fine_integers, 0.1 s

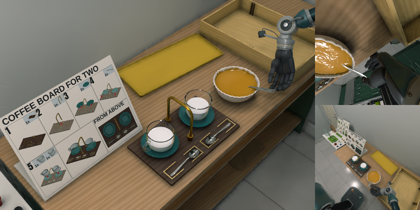R 349 -206 91, -16 95 -28, -31 -32 -90, 30, tips 15 24 125, 21 69 125, 4 69 125, -13 70 122, -28 72 109. Base. Camera 3 883 1090, 44 -53 -72, -77 -63 -1
34854,-20622,9081,-18600,1910,3723,2972,1497,2435,12456,2108,6893,12494,417,6921,12515,-1257,6974,12179,-2784,7228,10936,0,0,0

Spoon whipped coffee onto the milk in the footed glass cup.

34836,-20659,9136,-18620,1911,3728,2983,1507,2381,12385,2106,6912,12498,420,6932,12521,-1260,6969,12182,-2771,7268,10934,4,6,0
